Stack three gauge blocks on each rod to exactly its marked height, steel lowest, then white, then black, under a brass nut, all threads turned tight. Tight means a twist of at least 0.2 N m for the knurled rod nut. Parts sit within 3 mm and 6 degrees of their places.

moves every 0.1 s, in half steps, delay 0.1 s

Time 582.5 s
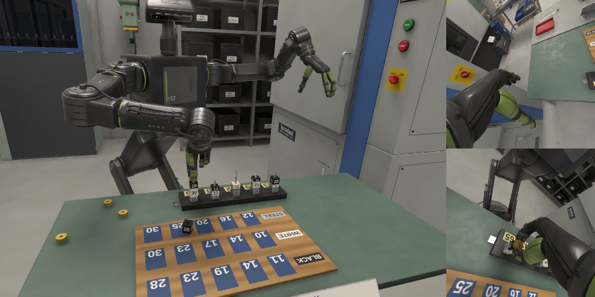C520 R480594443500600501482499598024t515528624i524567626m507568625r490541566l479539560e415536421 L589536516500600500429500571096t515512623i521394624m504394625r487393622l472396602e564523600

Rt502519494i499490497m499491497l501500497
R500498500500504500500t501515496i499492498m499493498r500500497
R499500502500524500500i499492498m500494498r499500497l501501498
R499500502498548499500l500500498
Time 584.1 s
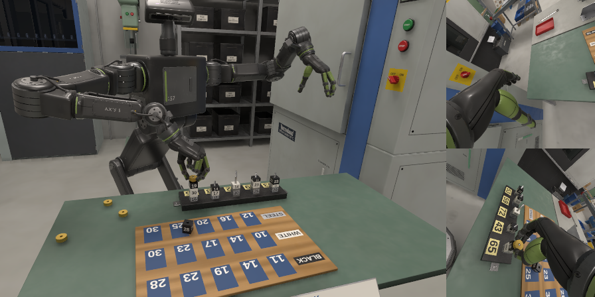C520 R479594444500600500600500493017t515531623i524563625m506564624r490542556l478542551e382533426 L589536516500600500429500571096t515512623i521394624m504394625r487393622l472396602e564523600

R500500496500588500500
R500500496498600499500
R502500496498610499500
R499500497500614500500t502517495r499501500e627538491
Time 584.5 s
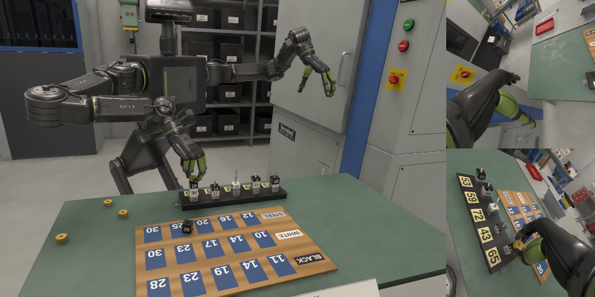C520 R479595444501600501568500426017t515531623i524563625m506564624r490542556l478542551e399541423 L589536516500600500429500571096t515512623i521394624m504394625r487393622l472396602e564523600

R499500497499604502500t501511497i499495499m500497499r500501500
R499500497498582504500t501502500i500499500m500499500r501500500e596516505
R498498499498546504500t501499500i500502500m500502500r500499500e557492501
R496500498498498504500t501497500i500505500m500504500
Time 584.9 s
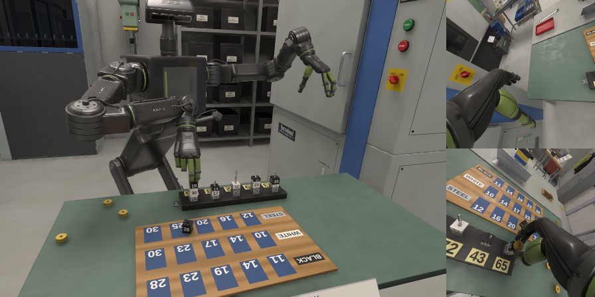C520 R480595444501600500507500400019t513529624i524562625m506564624r491542556l478542551e418544423 L589536516500600500429500571096t515512623i521394624m504394625r487393622l472396602e564523600

R496500498499452502500t502495500i500508500m500506500r500499501l500499501
R495498497499418502500t501494500m500506500r500500504l500498504e414468494
R494498499499398502500m500504501r500499503l500499503
R496498500499390502500r500499507l501498503
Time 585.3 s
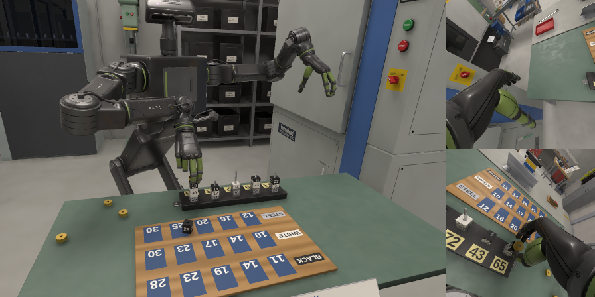C520 R480595444500600500538500407030t515524624i524570625m506570624r491541558l478540553e408540422 L589536516500600500429500571096t515512623i521394624m504394625r487393622l472396602e564523600

R496498498499392502500i500501501r500499505l501499504e394466517
R496500498500402500500
R498498499500412500500i500501500r500500502
R497498501500420500500r500500502l500500502
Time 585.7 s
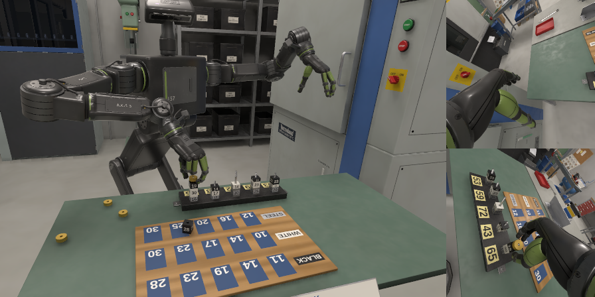C520 R479595444499600500592501461035t515522624i524572626m506572625r490540564l479539557e387534425 L589536516500600500429500571096t515512623i521394624m504394625r487393622l472396602e564523600

R498498499502426501500
R500498500502430501500
R500496500500430500500e514490494
R497498501500428500500
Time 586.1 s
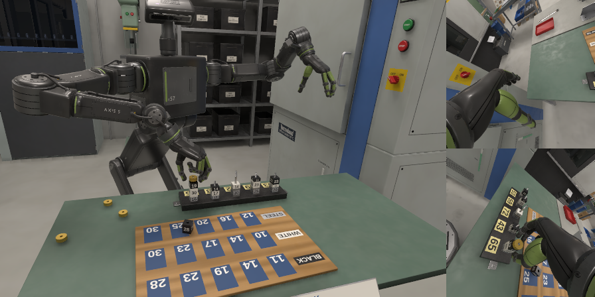C520 R479595444499600500599501516035t515522624i524572625m506572625r490540566l479539559e383531426 L589536516500600500429500571096t515512623i521394624m504394625r487393622l472396602e564523600

R499496502501426498500e531512491
R499496502501418498500t500509500i500496500m500495500e543530490
R499498502500402500500
R499498502500392500500t500503500i500496500m500495500
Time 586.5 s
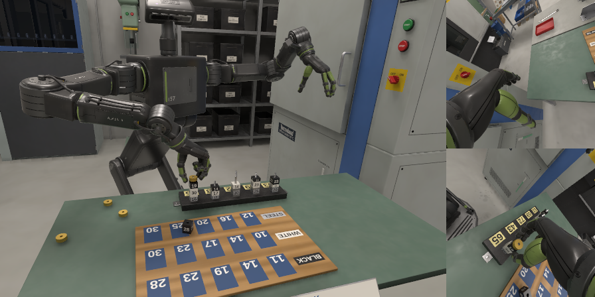C520 R479595443500600500568500573029t515525624i524570625m506569625r490540566l479539559e394535423 L589536516500600500429500571096t515512623i521394624m504394625r487393622l472396602e564523600

R499498502500390500500t500503500i500496500m500495500e597508488
R499498502500400500500i500496500
R499498502500420500500i500496500m501500500
R497498501499458502500i499499500m500498499
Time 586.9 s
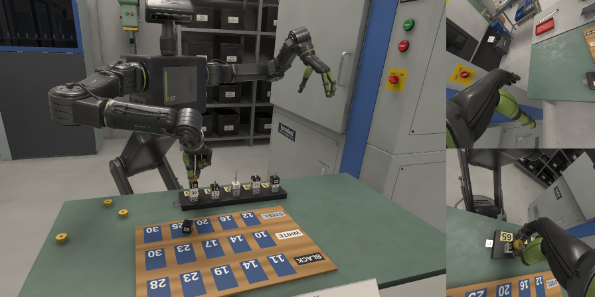C520 R480595443500600500506500600022t515529624i524566625m506565626r490540566l479539559e409536421 L589537516500600500429500571096t515512623i521394624m504394625r487393622l472396602e564523600

R497498501497510501500t501509498i499497499m500495498r500500498l500501498
R496498500498554499500t501512496i499496498m499493497r500500497l501500497e453496499
R496498500500586500500m500494498l501501497
R496498500500604500500t501513497i499494499m500493498r500500497l501501497
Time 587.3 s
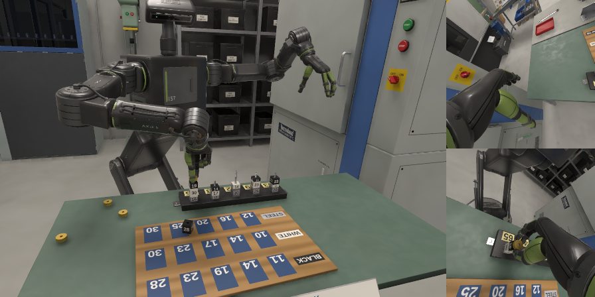C520 R480595443500600500514500599019t515531624i523565625m506564625r490540564l479539557e404536421 L589536516500600500429500571096t515512623i521394624m504394625r487393622l472396602e564523600

R497498501501612498500t502515496i499493499m500491498r500500497e404484513
R497498501499606497500t502517495i499491498m500490496l500500498
R497500501499592497500t502516495r500500497l500500498
R498500499500582500500t502513496i499493498m500491497l500500498
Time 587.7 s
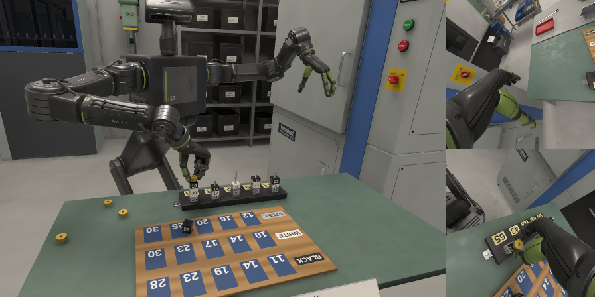C520 R479595443499600499574501567018t515531624i524564625m506564626r491540561l479540555e390533424 L589536516500600500429500571096t515512623i521394624m504394625r487393622l472396602e564523600

R498500499500578500500t502512496i499494498m499493497r499500497l500501498
R498500499499574497500t501511497i499495499m499493498r499501498l500501498
R498500499499572497500t500509498i499496499m499495498
R498500499500574500500t500508498r500501499l500501499
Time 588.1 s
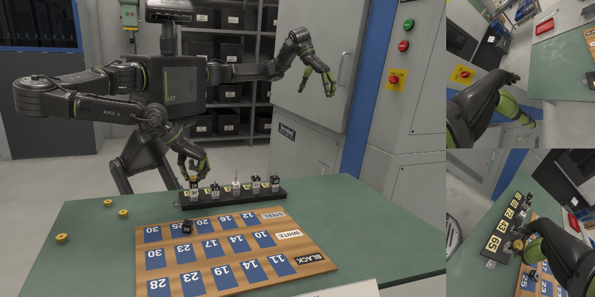C520 R479595444500600500600500508018t516531624i524565625m506563625r490541558l479541552e382533426 L589536516500600500429500571096t515512623i521394624m504394625r487393622l472396602e564523600

R498500499500580500500t500509497r500501499
R501500498499584497500i499495498
R501498498499592497500
R501498498501602498500t500512497i499495499r500501499
